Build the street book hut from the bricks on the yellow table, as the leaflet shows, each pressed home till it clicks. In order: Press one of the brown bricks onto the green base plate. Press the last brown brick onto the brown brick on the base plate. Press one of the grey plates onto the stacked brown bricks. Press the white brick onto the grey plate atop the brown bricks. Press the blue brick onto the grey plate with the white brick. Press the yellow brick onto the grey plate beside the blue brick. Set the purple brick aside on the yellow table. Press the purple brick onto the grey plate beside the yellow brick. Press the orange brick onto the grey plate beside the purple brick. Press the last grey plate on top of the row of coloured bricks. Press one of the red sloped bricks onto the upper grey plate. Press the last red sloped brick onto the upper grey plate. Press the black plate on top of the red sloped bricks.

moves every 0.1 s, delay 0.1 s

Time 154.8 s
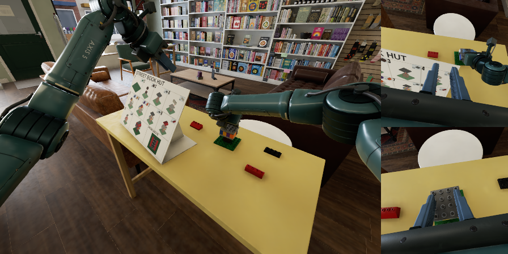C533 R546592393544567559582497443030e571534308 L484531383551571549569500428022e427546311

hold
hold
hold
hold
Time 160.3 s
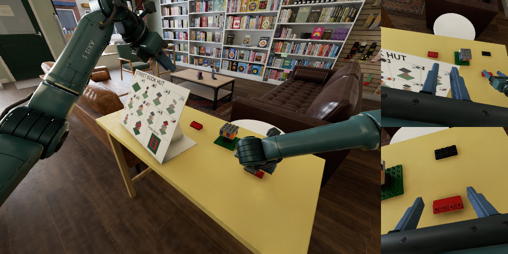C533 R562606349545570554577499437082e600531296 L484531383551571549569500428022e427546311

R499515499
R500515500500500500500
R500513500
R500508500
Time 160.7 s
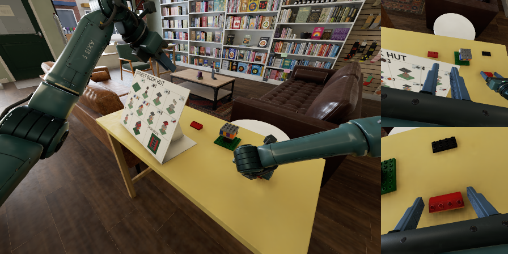C533 R562613349546571554577498437082e598535297 L484531383551571549569500428022e427546311

R500504500
hold
hold
hold
R500500500500500500460
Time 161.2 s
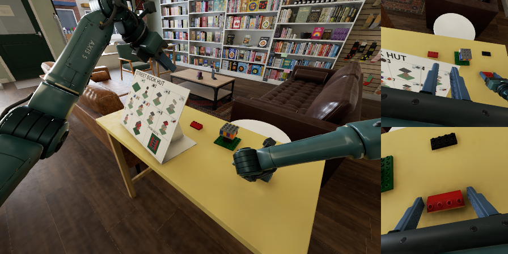C533 R562615349546571554577498437082e598537298 L484531383551571549569500428022e427546311

R500500500500500500460
R500500500500500500460
R500500500500500500460
R500500500500500500460
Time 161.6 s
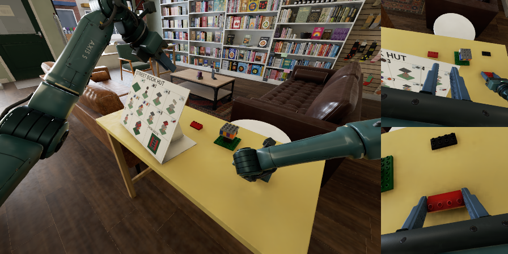C533 R562615349546571554577498437063e598537298 L484531383551571549569500428022e427546311

R500500500500500500490
R500496500500500500490e498493500
R500489500500500500490e501490498
R497478504500497500500e505489495
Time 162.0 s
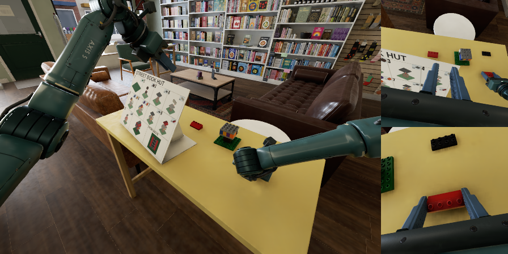C533 R562613349546571554577498437063e598535298 L484531383551571549569500428022e427546311

R494468509499492501500e508482491
R492464515499488502500e510478488
R490465519498485502500
R488467521498483502500
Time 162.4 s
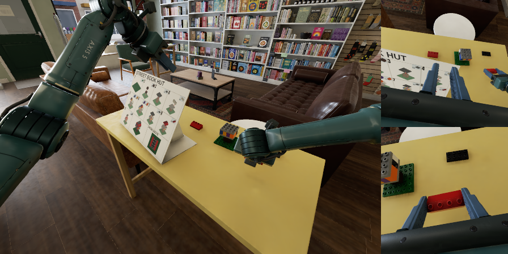C533 R560600354537572559585499448063e601528294 L484531383551571549569500428022e427546311

R489468521498483502500
R490469521498483501500
R492472520499482500500e506489491
R494474519501482500500
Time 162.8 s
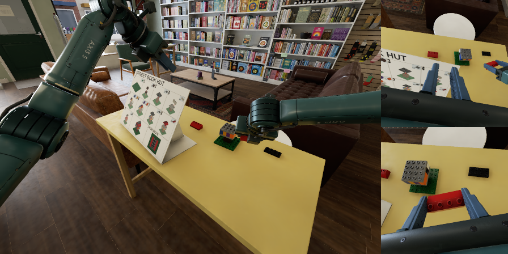C533 R555586363519575563596499472063e604523290 L484531383551571549569500428022e427546311

R496475519502482501500
R497477518502482501500
R498478517502482500500
R498479516503482500500
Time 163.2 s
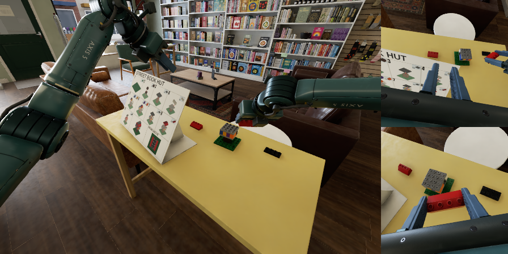C533 R553575371501574568600500499063e608521286 L484531383551571549569500428022e427546311

R499479516503482501500
R500481515503484501500
R501482515503487500500
R501485512501490500500e498498501
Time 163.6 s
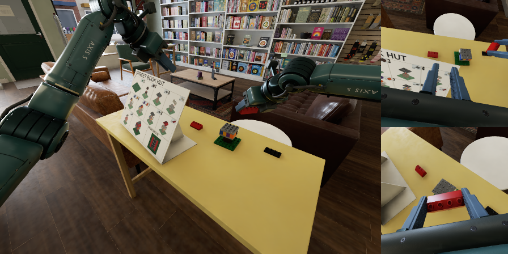C533 R553566378483571568597500524063e611522283 L484531383551571549569500428022e427546311

R501488509500494500500
R501492506
hold
hold
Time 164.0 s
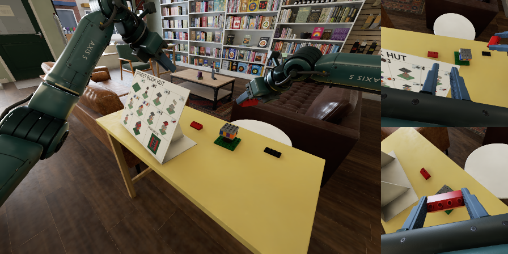C533 R553562382478571567595500531063e610521284 L484531383551571549569500428022e427546311

hold
hold
hold
R501501500
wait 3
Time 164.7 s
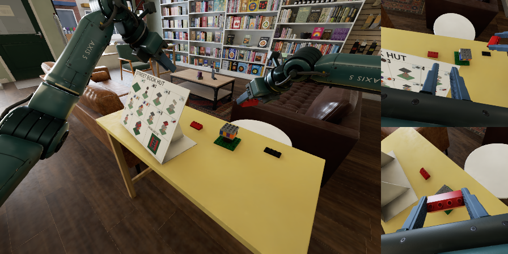C533 R554562382478571567595500531063e610521284 L484531383551571549569500428022e427546311

B503502500
B509508500
B519515501
B528522501
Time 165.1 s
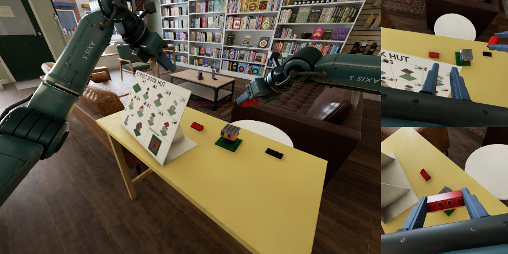C533 R554562382478570567595500531063e611521283 L484531383551571549569500428022e428546310

B534528501
B537530501
B537530501
B534528501
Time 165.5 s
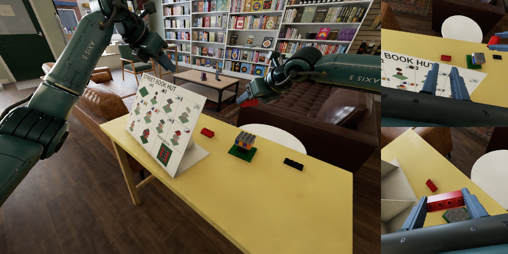C533 R554562382478571567595500531063e612521282 L484531383551571549569500428022e429546309

B529523501
B521517501
B511509500
hold
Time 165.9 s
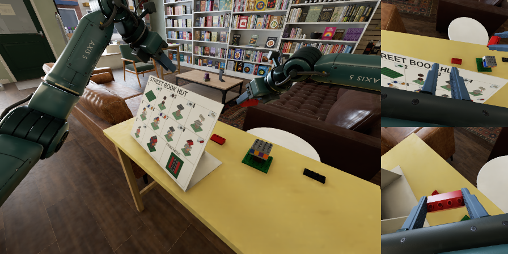C533 R554562382478571567595500531063e611521283 L484532383551571549569500428022e428546310

hold
hold
hold
hold
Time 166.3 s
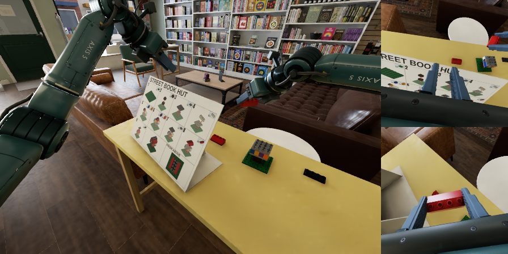C533 R554562382478571567595500531063e610521284 L484531383551571549569500428022e427546311

hold
R503505496500499500500
R507510492500497500500
R512516488500492500500
R514520484500487500500
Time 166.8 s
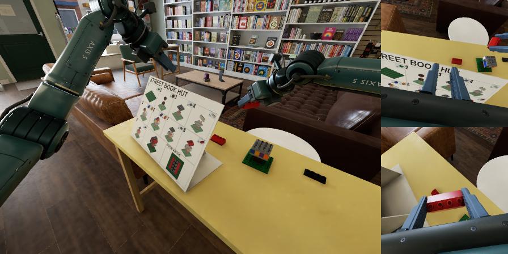C533 R555564380477571567594500533063e612523282 L484531383551571549569500428022e427546311

R515523481500484499500
R515523481500483499500
R515523481500483500500
R515524481500483500500
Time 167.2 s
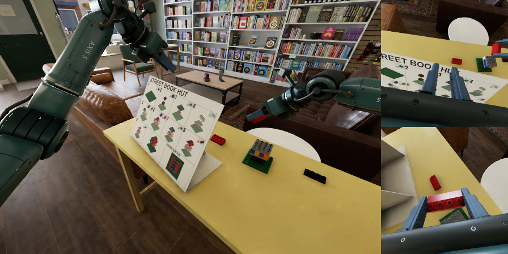C533 R562574372463571560584499554063e621531275 L484531383551571549569500428022e427546311

R515524481500483499500
R515524482500483499500
R512524485500485499500
R508522489500488499500
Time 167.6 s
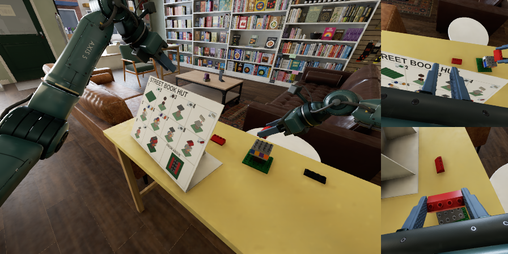C533 R568585364449572548568499573063e627540269 L484531383551571549569500428022e427546311

R505517494500493499500
R502512497
R501506499
R500502500
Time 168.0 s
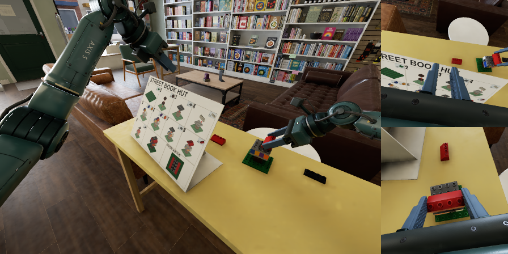C533 R571593360445572542559499581063e627544267 L484531383551571549569500428022e427546311

hold
hold
R494501504
R488501509
R486502510
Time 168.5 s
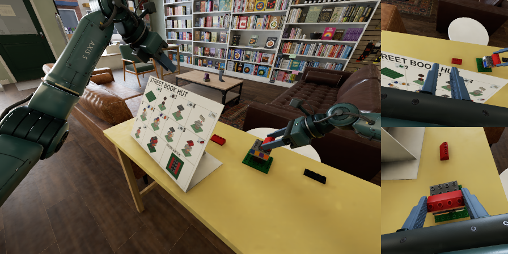C533 R570594361445572542559499581063e627544268 L484531383551571549569500428022e427546311

R486502509e493496511
R492503506
R498503503
R500504500
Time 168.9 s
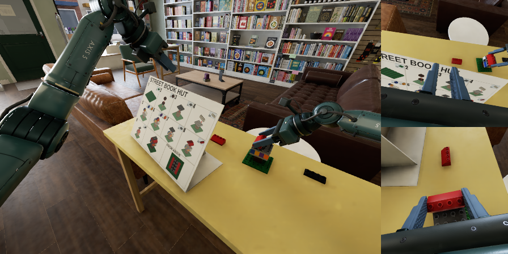C533 R565595365445573542559498581063e624543273 L484531383551571549569500428022e427546311

R500503500
R500502500
hold
hold
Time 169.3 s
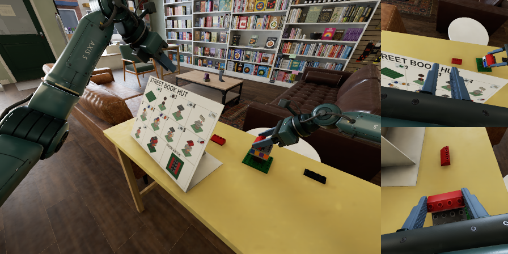C533 R565596365445572542559498581063e624543274 L484531383551571549569500428022e427546311

R501507499499500500500
R501513499498500499500
R502517498497500498500
R502520498496500498500
R502519498
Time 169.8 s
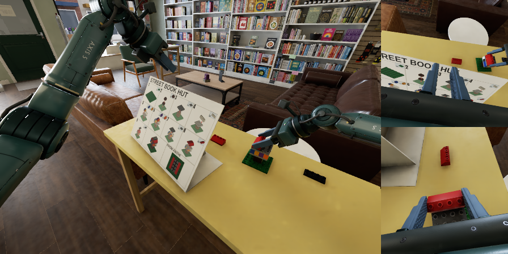C533 R565597366445572542559498581063e624544274 L484531383551571549569500428022e428546311

R502517498
R501509499499500499500
R501502500500500500500
R500500500
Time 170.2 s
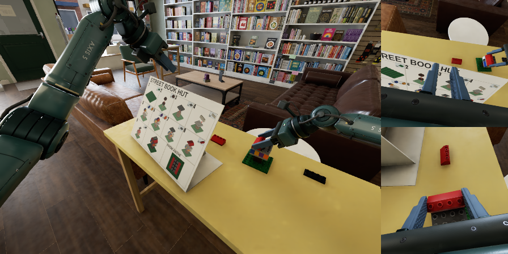C533 R565597365445572542559498581063e624544274 L484531383551571549569500428022e427547311

hold
hold
hold
R500500500500499500514
hold
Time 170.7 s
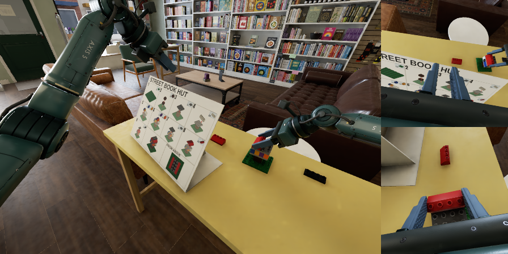C533 R565597365445572542559499580063e624544274 L484531383551571549569500428022e427546311

hold
hold
R500499500
R500493500
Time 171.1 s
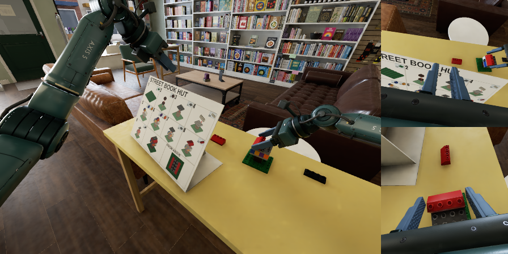C533 R565597365445572541559499581077e624544274 L484531383551571549569500428022e427546311

R498486501500501499500
R489481507499503498500
R478483513498505497500
R469496520497508496500e477484528
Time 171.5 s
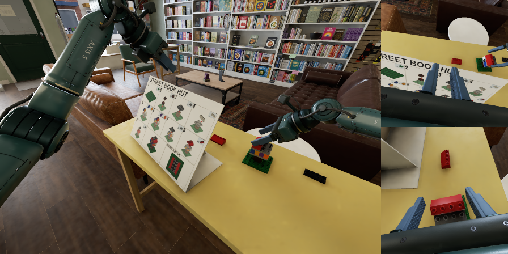C533 R562591366446573542560498580077e623542275 L484531383551571549569500428022e427546311

R465509526496510495500e468485535
R465515530496508495500e462492537
R466516531496504496500e458499536
R468517533496501496500
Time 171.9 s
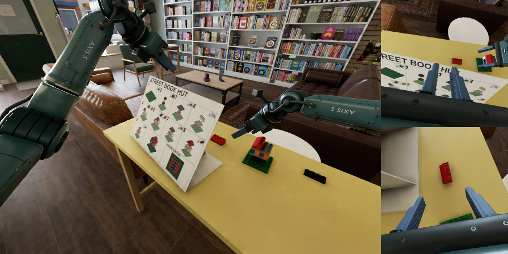C533 R548593377457579544569498572077e610536289 L484531383551571549569500428022e427546311

R471518533496498496500
R476520528497497497500
R482521520498498498500
R491518511
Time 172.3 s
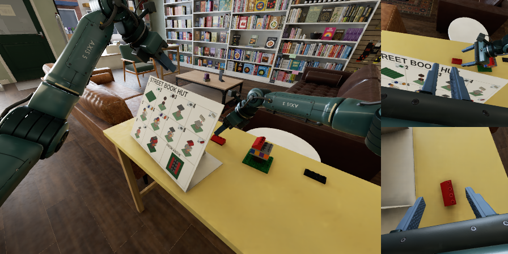C533 R535600391461584538568498573077e589541303 L484531383551571549569500428022e427546311

R497513505
R500506502
R500502500
hold
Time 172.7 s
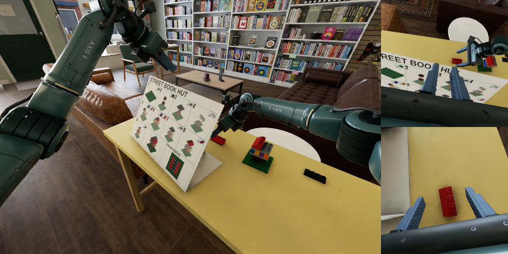C533 R532606394462584538568498574077e583546306 L484531383551571549569500428022e427546311

hold
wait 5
R501503500500500500472
R501508499
R501513499
